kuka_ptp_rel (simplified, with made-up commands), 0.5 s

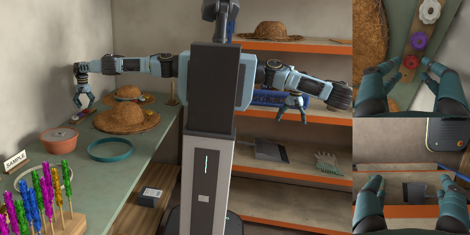R joints 114 117 -123 139 75 -91 -65, 271 -387 846, 0 0 -100, 0 100 0, 112, tips 19 -66 131, 19 66 131, -19 66 131, -19 -66 131. L joints 106 98 -120 45 99 -78 -126, 214 768 826, 0 0 -100, -30 95 0, 39, tips 19 28 131, 19 -28 131, -19 -28 131, -19 28 131. Torso joints 636. Base. Camera -1184 -82 1386, 91 19 -37, 22 -98 3

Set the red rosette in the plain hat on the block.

L: PTP_REL {A1 -2.55, A2 -4.31, A3 -10.89, A4 -4.27, A5 12.45, A6 6.66, A7 -2.82}
L: GRIP(36.5)
L: SET_thumb({thumb_x 0.0, thumb_y -2.2, thumb_z 0.0})
L: SET_index({index_x 0.0, index_y 3.5, index_z -0.2})
L: SET_middle({middle_x 0.0, middle_y 3.6, middle_z 0.1})
L: SET_ring({ring_x 0.0, ring_y -3.3, ring_z 0.0})
